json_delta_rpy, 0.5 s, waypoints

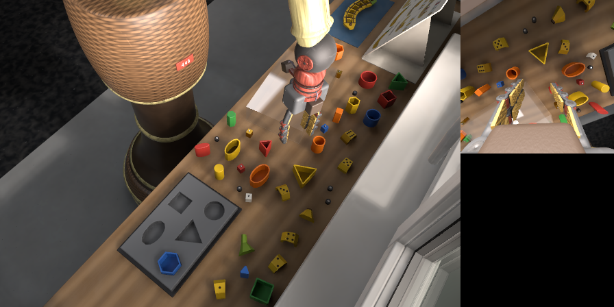R 555 84 876, 0 -1 -100, -24 -97 1, 62. Base. Camera 859 -409 1684, -39 34 -85, 68 74 -2

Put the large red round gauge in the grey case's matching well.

{"arm": {"position": {"x": -6.7, "y": 205.6, "z": -4.4}, "rotation": {"roll": 0.5, "pitch": 0.1, "yaw": 3.0}}}
